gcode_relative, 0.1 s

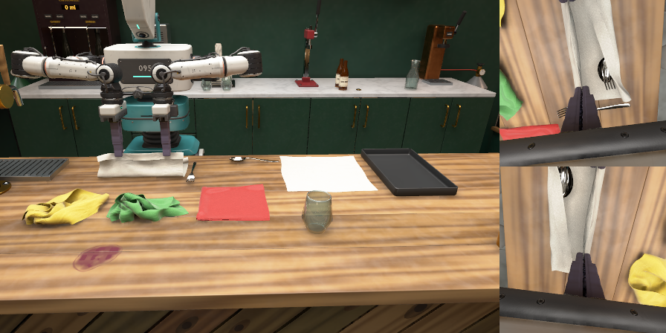R 440 -46 1006, 8 0 -100, 100 0 8, 2. L 439 113 1007, 8 0 -100, -100 -1 -8, 2. Base. Camera 1599 353 1463, -91 3 -40, 3 100 1

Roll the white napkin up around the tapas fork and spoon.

T1 G91 G1 X-11.6 Y0.1 Z1.6 A-0.4 B-0.7 C0.0 S2.1
T2 G91 G1 X-11.4 Y0.0 Z1.1 A-0.1 B-0.4 C0.1 S1.8
